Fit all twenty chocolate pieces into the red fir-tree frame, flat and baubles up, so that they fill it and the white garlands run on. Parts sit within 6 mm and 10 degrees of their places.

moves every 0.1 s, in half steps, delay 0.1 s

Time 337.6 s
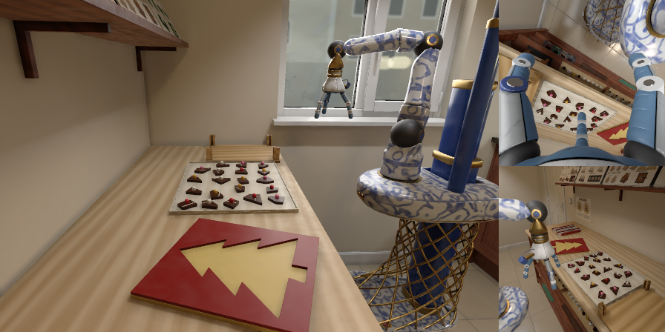C519 R586548563500600500508500400142t500418647i571541647m429541647e665480546

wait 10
R500494500
R500482500e500482500
R500466500e500464500
R500454500e500456500
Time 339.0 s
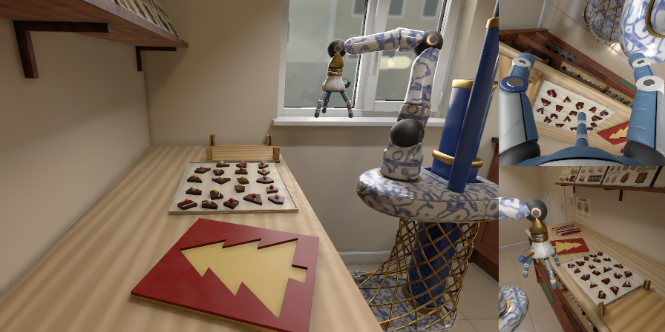C519 R586546563500600500508500400142t500418647i571541647m429541647e665478546

R500448500e500458500
R500452500e500460500
R500460500e500460500
R500462500e500460500
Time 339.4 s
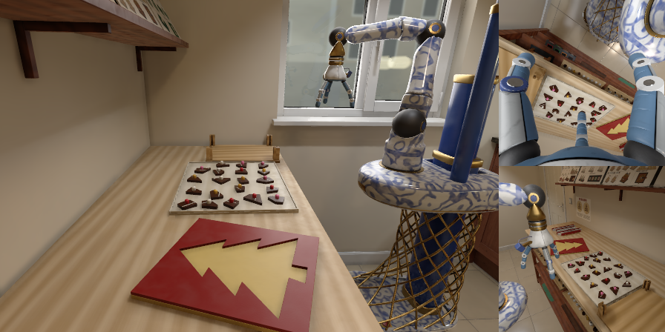C519 R586535563500600500508500400142t500418647i571541647m429541647e665469546

R500466500e500460500
R500478500e498464500
hold
hold
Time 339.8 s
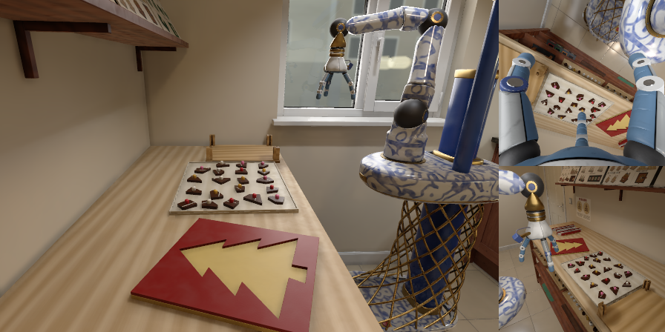C519 R586528563500600500508500400142t500418647i571541647m429541647e665460546

hold
hold
hold
B502501500
B507505499
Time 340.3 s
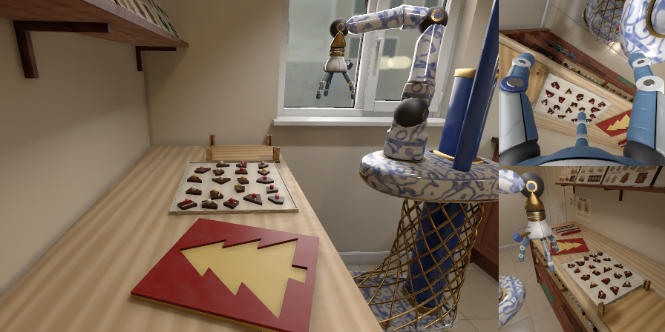C519 R586528563500600500508500400142t500418647i571541647m429541647e665460546

B515512499
B523519498
B530524498
B536528497
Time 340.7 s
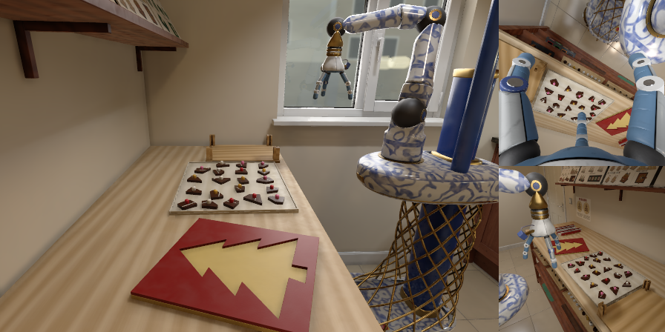C519 R581528558500600500507500400142t500418647i571541647m429541647e660460541

B541531497
B544533497
B544534497
B544534496
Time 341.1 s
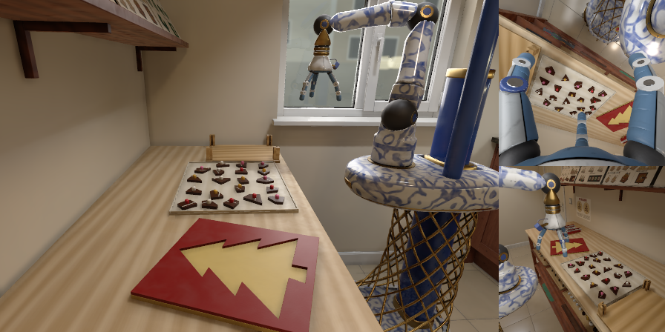C519 R564528544500600500506500400142t500418647i571541647m429541647e643460526

B542532496
B538529497
B532525498
B526520498
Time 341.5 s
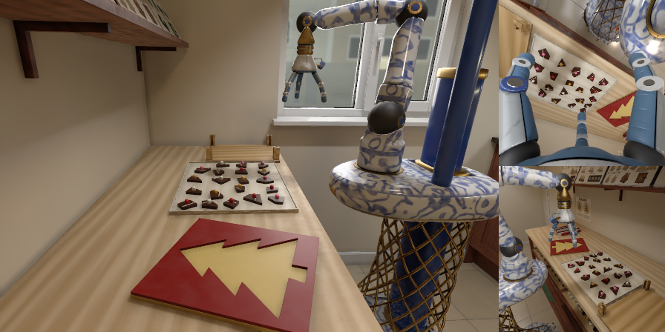C519 R547528529500600500505500400142t500418647i571541647m429541647e626460511

B518515498
B510508499
hold
hold
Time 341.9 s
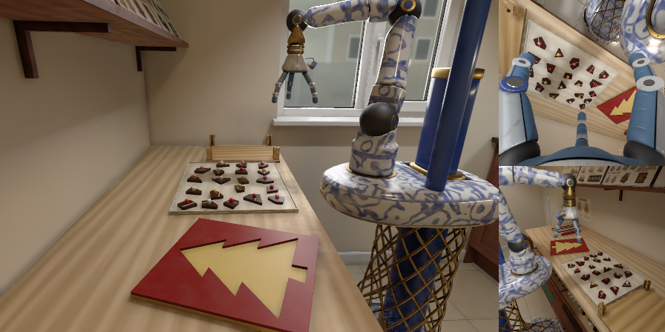C519 R539528522500600500505500400142t500418647i571541647m429541647e618460503

hold
hold
hold
hold
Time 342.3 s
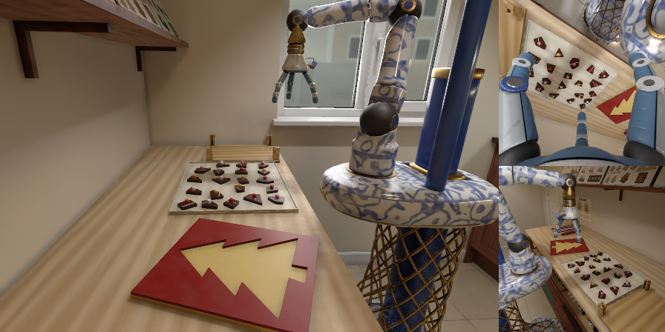C519 R539528522500600500505500400142t500418647i571541647m429541647e618460504

R494494500500504500500t500502500i498499500m502499500
R484496498500508500500t500508500i493496500m507496500
R464532496500522500500t500512500i490494500m510494500
R446576494500538500500t500511500i491495500m509495500
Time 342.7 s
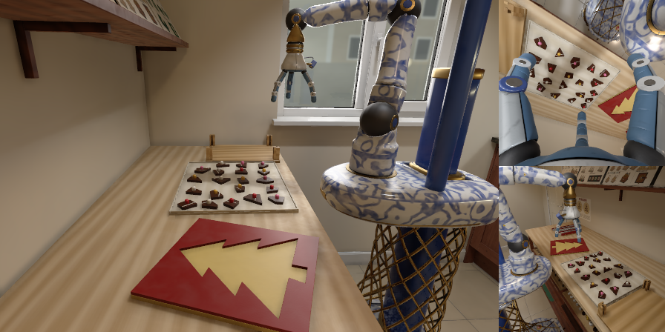C519 R538528522500600500502500400140t500421647i568539647m432539647e616459502

R434598490500550500500t500508500i491495500m509495500
R432604490500558500500t500506500i491495500m509495500
R432604494500564502500t500505500i491495500m509495500
R432606496502566502500t500505500i491495500m509495500
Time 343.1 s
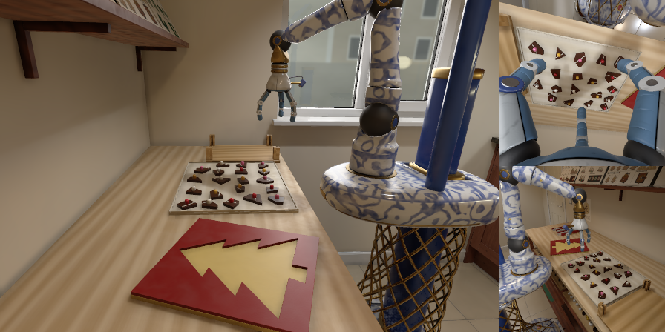C519 R525547520501600499467500406113t500434647i555532647m444532647e591456484

R432608498502568502500t500507500i491495500m509495500
R434608496500566502500t500508500i491494500m509494500
R434604494500562502500t500508499i490494499m510494499
R436598492500556502500t500508499i490494495m510494495e406572480
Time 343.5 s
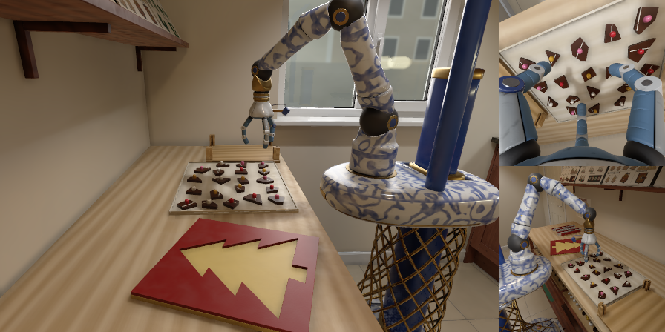C519 R509570519501600500426501433091t500442647i545526647m455526647e560468469

R444588494500544502500t500508500i490494491m510494491e424566486
R454574496500532502500t500508500i489494487m511494487e442556494
R470558496500520504500t500511495i490494491m510494491e462540498
R484542496500510504500t500512491i491495495m509495495
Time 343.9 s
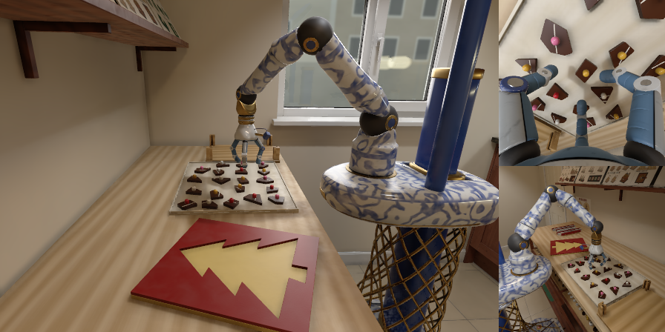C519 R497589518501600500408501462063t500453647i531518638m469518638e542483466

R494522498500504502500t500511488i491495498m509495498
Rt500511491i495497499m506497499
Rt500509495i495497500m505497500
Rt500507498i495497500m505497500
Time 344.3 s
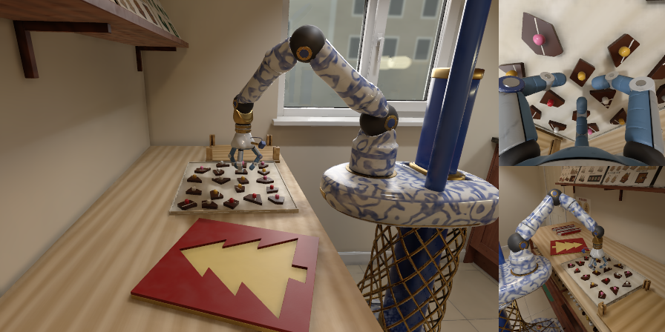C519 R495595518500600500406500466037t500468634i521512633m480512633e538487466

Rt500505500
Rt500504500
Rt500505500
R500508500t500502499i498499499m502499499
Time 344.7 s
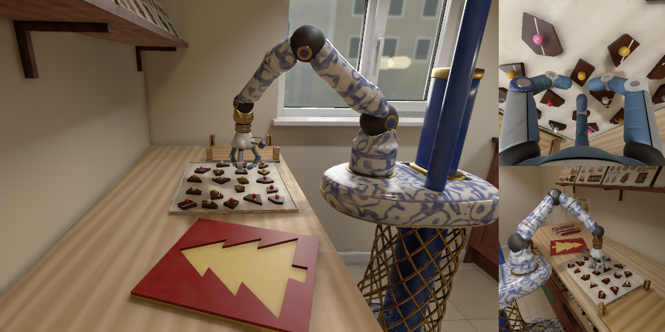C519 R495595518500600500406500466025t500476633i516509633m484509633e538486466

R502522500t500503498i496497497m504498497
R502526500t500501500i499500500m500500499
R502522500t500502500i498499499m502499499
R500522500t500502501i502501502m498501502
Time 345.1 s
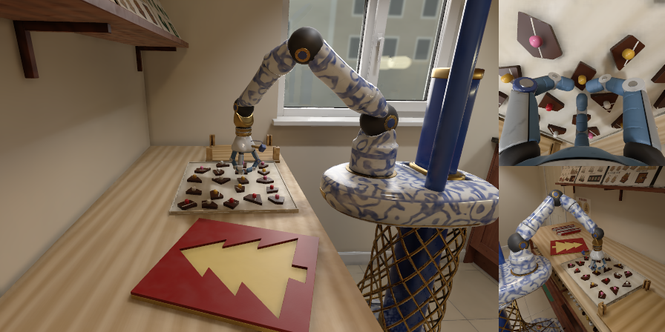C519 R495599518500600500406500466018t500479632i513508631m487508631e537488467

R500524500t500501500i500500499m500500501
R500520500t500502500i502501501m498501501
R500512500t500501500
R500506500
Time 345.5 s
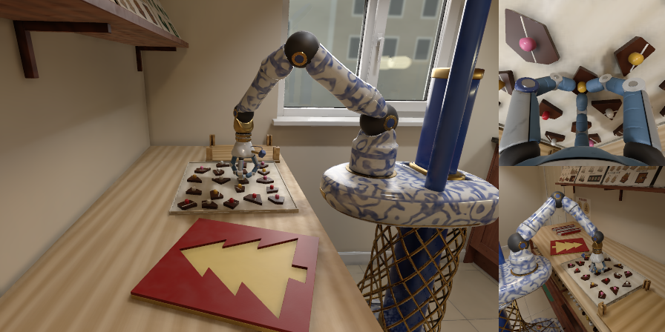C519 R495604518500600500406500466018t500481632i514508632m486508632e535490468

hold
hold
Rt500503500i497498500m503498500
Rt500505500i496498500m504498500
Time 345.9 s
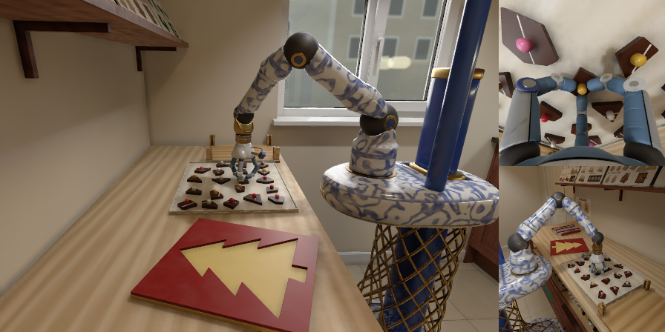C519 R495605518500600500406500466019t500482632i515509633m485509632e535491468

Ri496498500m504498500
Rt500504500i496498500m504498500
Rt500499500i499500500m501500500
Rt500501499i497498498m503498498
Rt500503497i495497495m505497495
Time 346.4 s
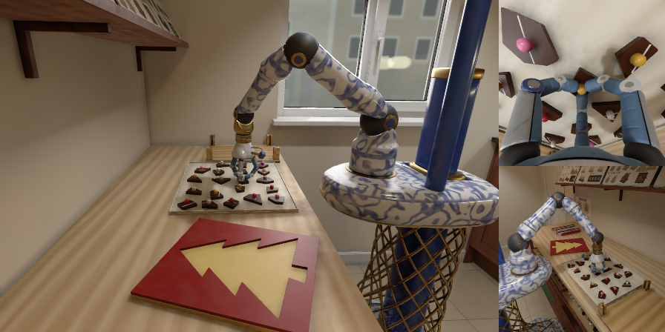C519 R495605518500600500406500466012t500486633i512507633m488507633e535491468

Rm505497496
Rt500504498i495497497m505497497
hold
hold
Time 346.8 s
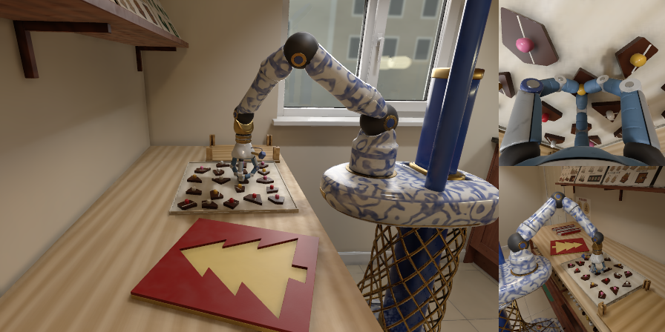C519 R495605518500600500406500466010t500487632i511506632m489506632e535491468

hold
R502474498500496500500
R504450488500490500500e524472484
R512448456500478500500e538462468
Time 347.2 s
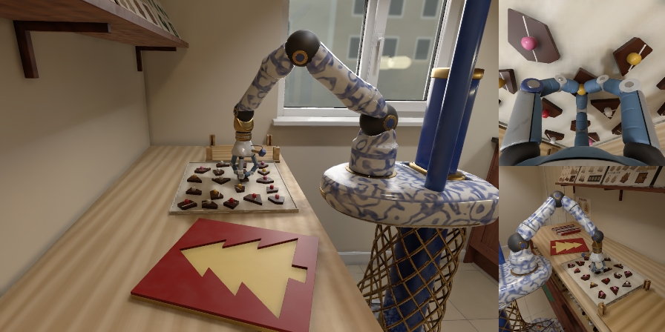C519 R495601517500600500407500464010t500487632i511506632m489506632e536489468

R518458420500466500500e552456458
R524474396500454500500e558458456
R528490386500446498500e558464458
R528498382500440498500e554470464
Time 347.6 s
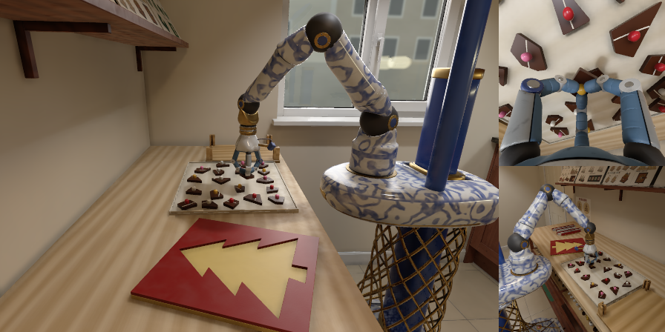C519 R499593499499600500421499439010t500487632i511506632m489506632e547480459

R528498382500436500500e552474468
R530498384498434500500e548478472
R528500388498434498500
R526500390500432498500
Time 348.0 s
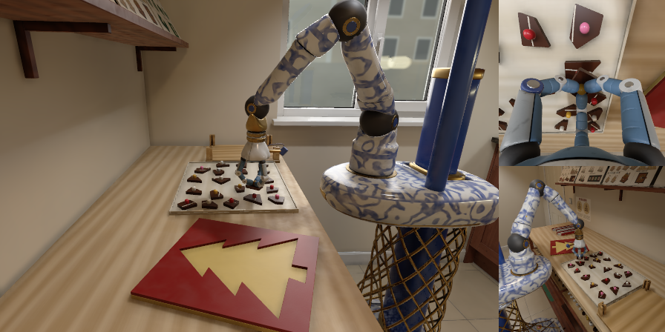C519 R506593473499600500460500408010t500487632i511506632m489506632e559474452

R526498392500432500500
R526498392498434500500
R526500392498434500500e526498476
R526500392498434500500e526502472
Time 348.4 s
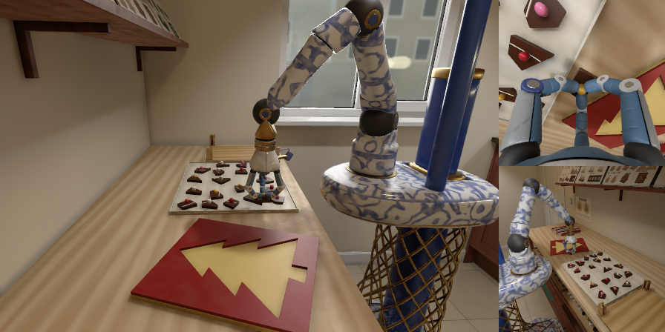C519 R511593448500600500511500401010t500487632i511506632m489506632e566471447

R526498392500434500500
R526498390498434500500
R528500386498434500500
R528500384498436500500e512516466
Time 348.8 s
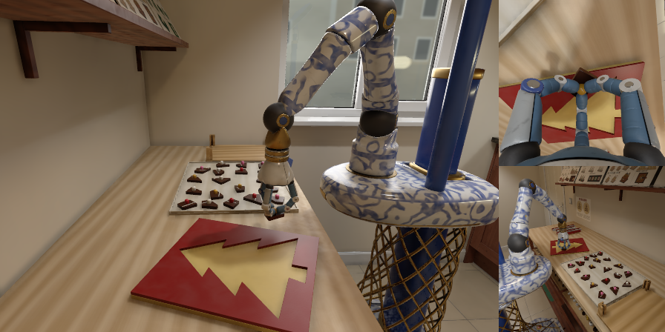C519 R517593423500600500559500419010t500487632i511506632m489506632e571472441

R528498382498438500500e512520462
R528498386498444500500e508524464
R526500392498450500500e506526464
R522500406498460500500
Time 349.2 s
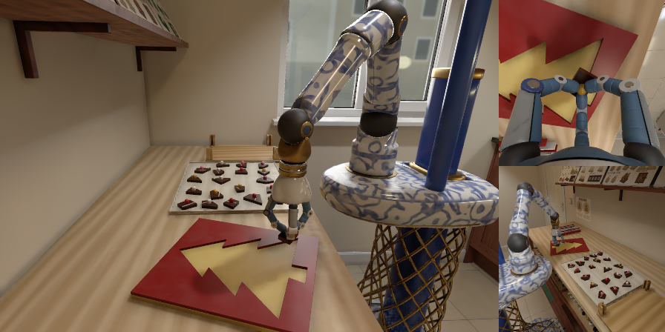C519 R523593398500600501589501453010t500487632i511506632m489506632e574477433

R518502424498470500500
R512510450498482500500
R506516474500492500500
R502510492
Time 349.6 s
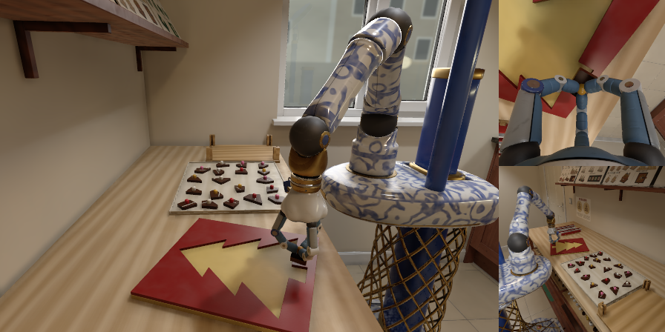C519 R526595383500600501596500472010t500487632i511506632m489506632e574482427

R500502498498500500500
hold
hold
R498516498500498500500
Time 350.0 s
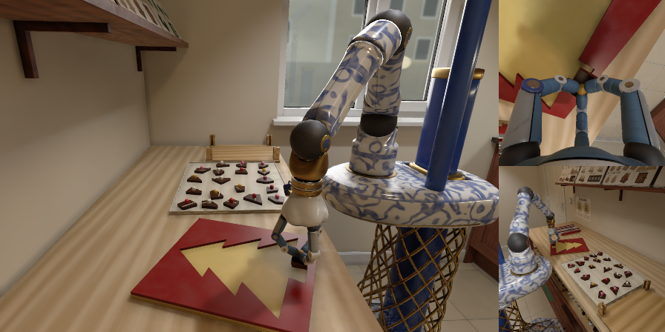C519 R526596382500600500596500473010t500487632i511506632m489506632e574483426

R496532496
R496530498
R498520500
R500514502
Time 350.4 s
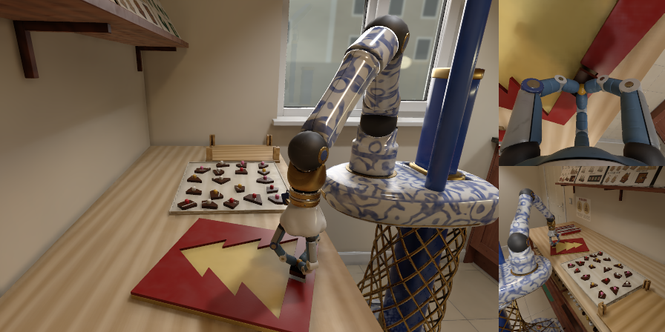C519 R525601381500600500597500474010t500487632i511506632m489506632e572486424

R500512500
R500510500
R500510502t500503499i497497498m503498498
Rt500501499i499499499m501499499
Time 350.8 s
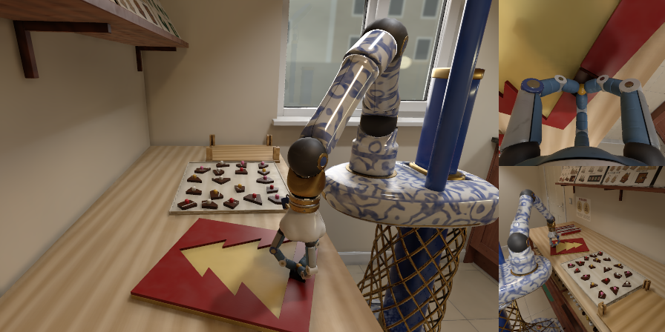C519 R525604381500600500596500474010t500487632i511506632m489506632e571488423

Rt500499500i500501500m499500500
Ri501501500m499501500
Rt500498500i502501500m498501500
R500500500t500498500
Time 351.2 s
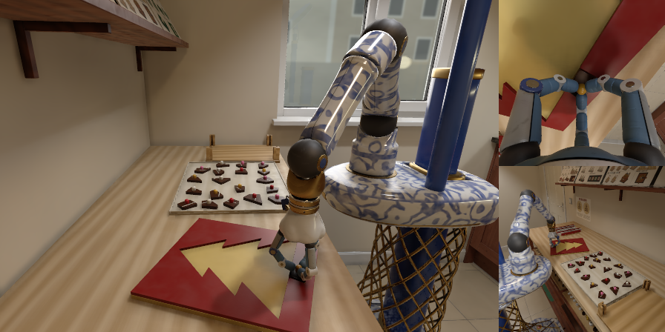C519 R525605382500600500596500474013t500485632i512507633m487507632e571488423

hold
Ri501501500m499501500
Ri501501500
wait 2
R500474500t500498500i501501500m499501500
R500444502500504500500e520474514
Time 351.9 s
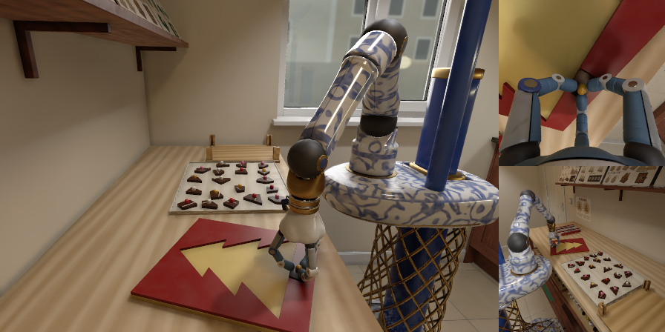C519 R525605382500600500596500474017t500484632i514508633m486508632e571488423

R496420514500512500500
R492408528500518500500i501500500
R482416558502522500500
R474436586502526500500
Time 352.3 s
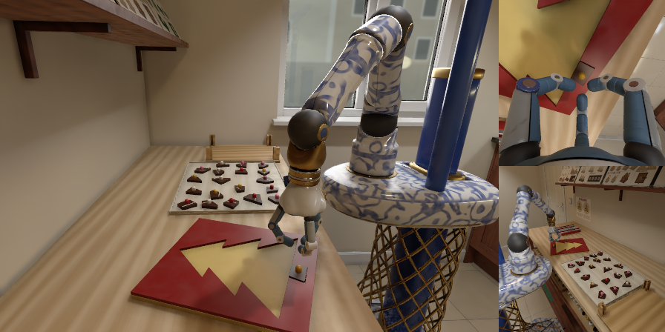C519 R525589385499600499594500466020t500482632i515509633m485509632e576480429

R468466602500528498500e502464550
R464488614500530498500e496474542
R462498616502532500500
R462500616502532500500
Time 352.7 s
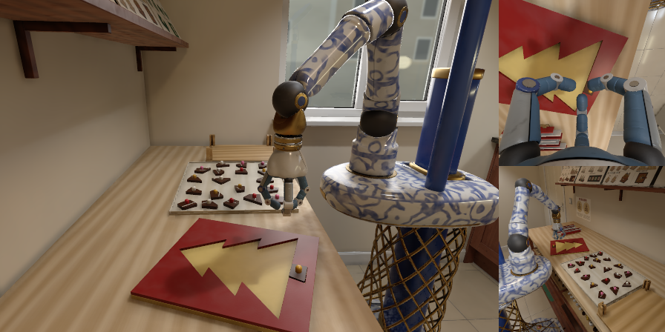C519 R518580406500600499585500447020t500482632i516509633m485509632e576471441

R464500616502534500500
R464500616502536500500
R464500616502536500500e484494526
R464500614502536500500
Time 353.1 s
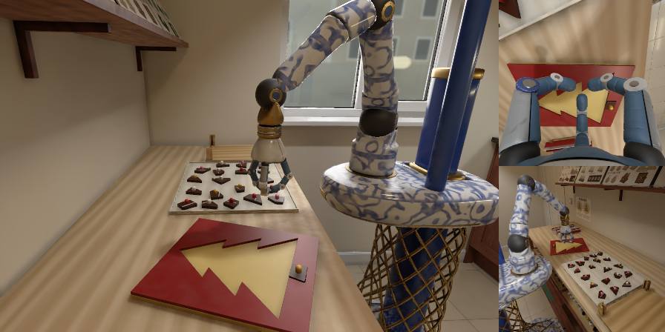C519 R510580432500600500568500426020t500482632i516509633m485509632e573467450

R464500614502538500500
R462498616502540500500
R464500616500538500500e468508522
R464500614500538500500
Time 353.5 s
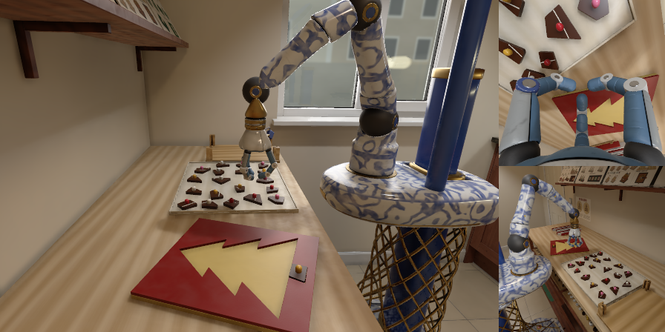C519 R502580458500600500543500410020t500482632i516509633m485509632e567467456

R464500614502540500500
R464500616502540500500
R464500616502538502500e452522526
R464500616502538502500e450528528
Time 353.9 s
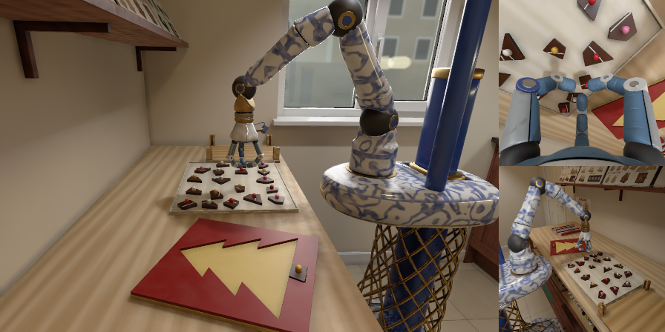C519 R495580484500600500514500401020t500482632i516509633m485509632e558471462

R464500616500538500500e446532536
R464500616500538500500e446536542
R464500616502536500500e448538548
R464500616502534502500e450542554
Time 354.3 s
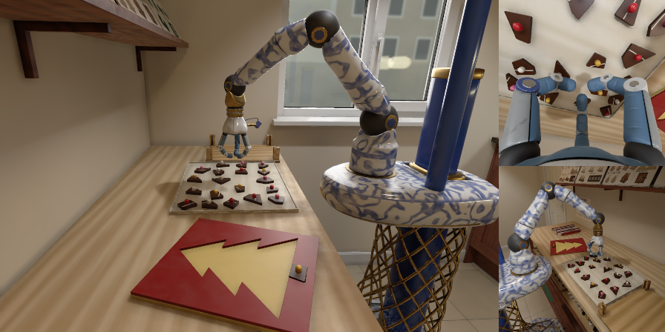C519 R487580510500600500485500401020t500482632i516509633m485509632e546478470

R464500616500534502500e452548560
R464500616500532502500e454554568
R464500616500530502500e460558574
R464504616500530502500
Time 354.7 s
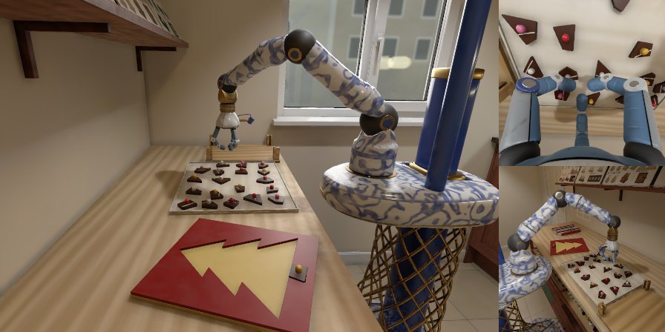C519 R479580536501600500460500408020t500482632i516509633m485509632e535489484

R466520610502528502500
R470538596502524502500
R480556566500520502500
R488566536500516502500
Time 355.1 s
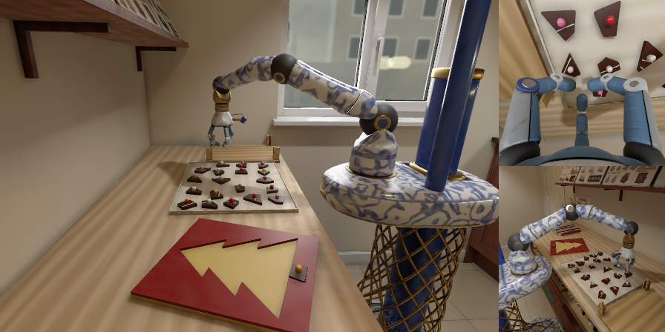C519 R472584560501600500442500419020t500482632i516509633m485509632e528505503

R494556514502510502500
R498542504502504502500
R498522500
hold
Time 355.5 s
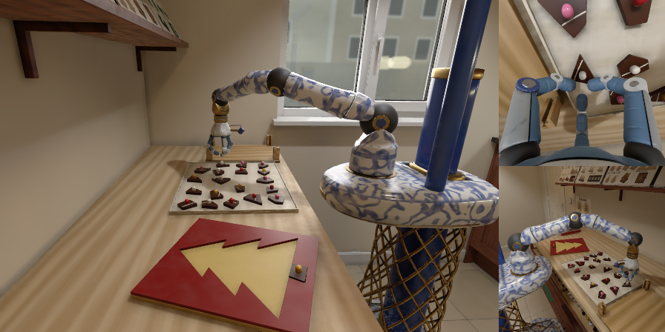C519 R471596565500600500436500424020t500482632i516509633m485509632e526514508

R500500498
hold
R500502500
R502514498
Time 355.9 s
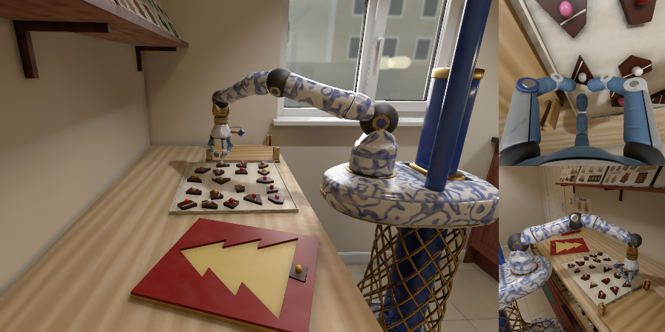C519 R471597565500600500436500424020t500482632i516509633m485509632e526514508

R504526496
R504530496
R502526498e492516494
R500518498e494512496
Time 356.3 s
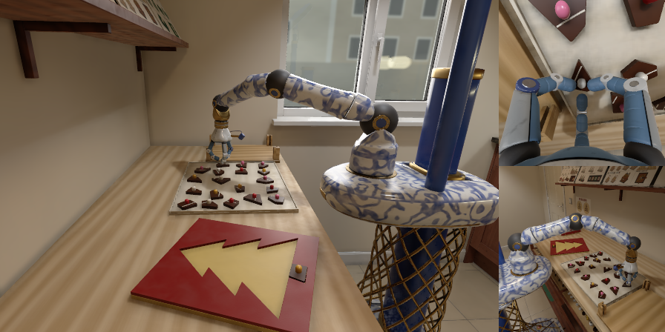C519 R471602564500600500436500424020t500482632i516509633m485509632e525516508

R500510500e498506500
hold
R500500500
Rt500503500i497499500m502499500
